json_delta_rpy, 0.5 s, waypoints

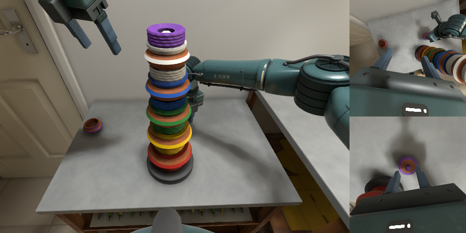R 563 -55 61, 3 2 -100, 50 -87 0, 42. L 504 148 359, 32 -16 -93, -46 -89 0, 76. Base. Camera 113 -3 492, 74 -3 -67, -4 -100 0

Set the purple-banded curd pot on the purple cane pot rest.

{"right": {"position": {"x": 0.0, "y": 0.0, "z": 0.1}}, "left": {"position": {"x": 48.6, "y": 78.8, "z": -166.2}, "rotation": {"roll": -1.0, "pitch": -2.0, "yaw": 2.7}}}
